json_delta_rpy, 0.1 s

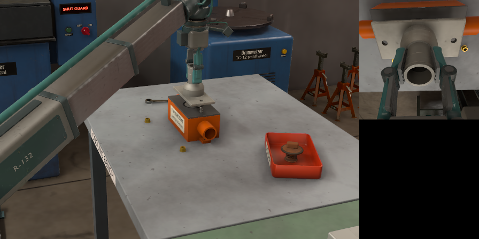R 702 481 160, 0 0 -100, 1 -100 0, 32. Base. Camera 197 -816 635, 31 86 -40, 94 -33 2

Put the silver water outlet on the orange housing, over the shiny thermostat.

{"arm": {"position": {"x": 0.3, "y": -0.1, "z": -4.8}, "rotation": {"roll": 0.0, "pitch": 0.0, "yaw": -0.5}, "grip": 0.00}}
